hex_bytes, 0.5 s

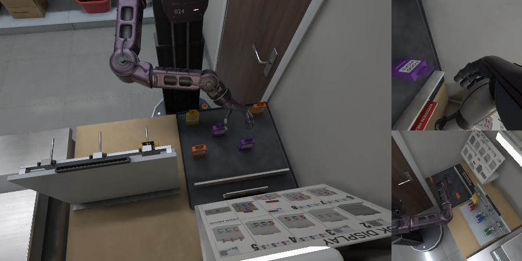R 176 698 381, 12 75 -65, 99 -1 17, 63, tips 13 1 105, 18 77 106, 3 77 105, -11 77 102, -22 75 92. Base. Camera 1768, 3 89 46, 100 -4 0

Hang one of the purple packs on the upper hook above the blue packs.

9BEAB5A3F81B7FC7EB398800800800800800800800800800800800800800800800800800800
